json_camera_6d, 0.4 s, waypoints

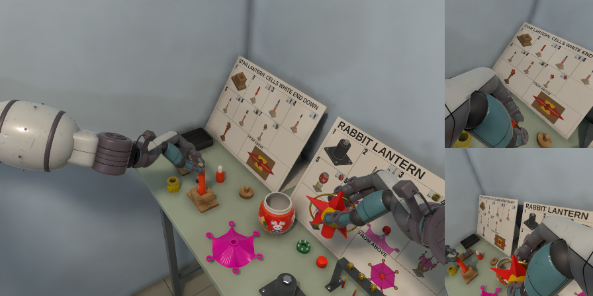R 216 113 667, -63 36 69, 46 -54 70, 28, tips 22 32 153, 30 80 155, 6 80 155. L -67 44 972, 76 52 38, -2 61 -79, 1, tips 22 -41 153, 24 -72 155, 8 -54 92. Base. Camera 770, 0 -79 -61
{"right": {"position": [0.216, 0.113, 0.667], "rotation": [-0.625, -0.760, -0.177, 0.462, -0.543, 0.701], "gripper": 0.028, "thumb": [0.022, 0.032, 0.153], "index": [0.030, 0.080, 0.155], "middle": [0.006, 0.080, 0.155]}, "left": {"position": [-0.067, 0.044, 0.972], "rotation": [0.646, -0.598, -0.475, -0.017, 0.611, -0.792], "gripper": 0.001, "thumb": [0.022, -0.041, 0.153], "index": [0.024, -0.072, 0.155], "middle": [0.008, -0.054, 0.092]}, "base": [0.000, 0.000, 0.000]}

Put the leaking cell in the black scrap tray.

{"right": {"position": [0.216, 0.113, 0.667], "rotation": [-0.625, -0.760, -0.177, 0.462, -0.543, 0.701], "gripper": 0.013, "thumb": [0.025, 0.055, 0.147], "index": [0.029, 0.065, 0.150], "middle": [0.007, 0.073, 0.152]}, "left": {"position": [-0.067, 0.030, 0.960], "rotation": [0.646, -0.598, -0.475, -0.017, 0.611, -0.792], "gripper": 0.000, "thumb": [0.023, -0.055, 0.150], "index": [0.026, -0.061, 0.152], "middle": [0.008, -0.054, 0.085]}, "base": [0.000, 0.000, 0.000]}
